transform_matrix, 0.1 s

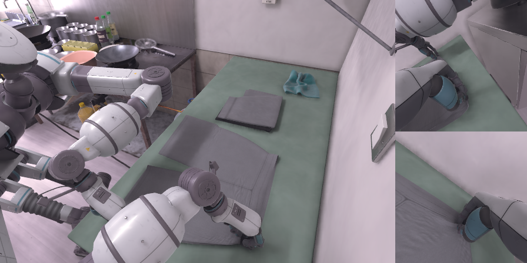R 873 -320 21, 1 -1 -100, 92 -38 1, 3, tips 23 52 148, 30 71 152, 6 78 153. L 486 -288 19, 1 -1 -100, -93 38 -2, 3, tips 23 -51 148, 30 -72 152, 6 -78 152. Base. Camera 785 -590 697, -6 73 -68, 100 3 -5
right matrix: 0.383 0.924 0.007 0.873 0.924 -0.383 -0.008 -0.320 -0.005 0.010 -1.000 0.021; gripper: 0.003; thumb: 0.023 0.052 0.148; index: 0.030 0.071 0.152; middle: 0.006 0.078 0.153
left matrix: -0.376 -0.926 0.013 0.486 -0.926 0.376 -0.012 -0.288 0.006 -0.017 -1.000 0.019; gripper: 0.003; thumb: 0.023 -0.051 0.148; index: 0.030 -0.072 0.152; middle: 0.006 -0.078 0.152
base: 0.000 0.000 0.000

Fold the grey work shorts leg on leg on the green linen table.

right matrix: 0.383 0.924 0.006 0.870 0.924 -0.383 -0.008 -0.319 -0.005 0.008 -1.000 0.020; gripper: 0.010; thumb: 0.022 0.044 0.151; index: 0.030 0.074 0.153
left matrix: -0.376 -0.926 0.013 0.488 -0.927 0.376 -0.013 -0.289 0.007 -0.017 -1.000 0.019; gripper: 0.011; thumb: 0.022 -0.043 0.151; index: 0.030 -0.075 0.154; middle: 0.006 -0.078 0.153
